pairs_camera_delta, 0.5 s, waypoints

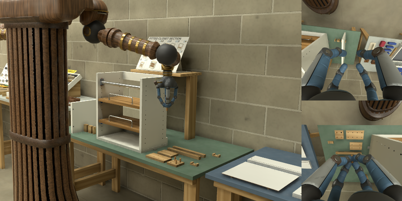R 102 26 2164, -1 99 13, -3 -13 99, 3, tips 0 -9 178, 12 0 178, 0 13 178, -11 0 179. L -744 -347 2647, 10 94 32, -98 14 -11, 50, tips 0 35 178, 35 0 179, 0 -35 178, -35 0 178. Base. Camera 726, 2 -99 -16

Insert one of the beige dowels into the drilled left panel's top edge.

R: position x=-9 y=-140 z=+30 rotation rx=+1.9 ry=+0.2 rz=+0.5 grip=-3 thumb thumb_x=+0 thumb_y=+22 thumb_z=-16 index index_x=-32 index_y=-1 index_z=-25 middle middle_x=+0 middle_y=-32 middle_z=-24 ring ring_x=+33 ring_y=+0 ring_z=-25 | L: position x=+0 y=+0 z=+0 rotation rx=-0.5 ry=+0.1 rz=-0.4 grip=+1 thumb thumb_x=+0 thumb_y=+0 thumb_z=+0 index index_x=+0 index_y=+0 index_z=+0 middle middle_x=+0 middle_y=+0 middle_z=+0 ring ring_x=+0 ring_y=+1 ring_z=+0 | base forward=+0 left=+1 turn_left=+0.0
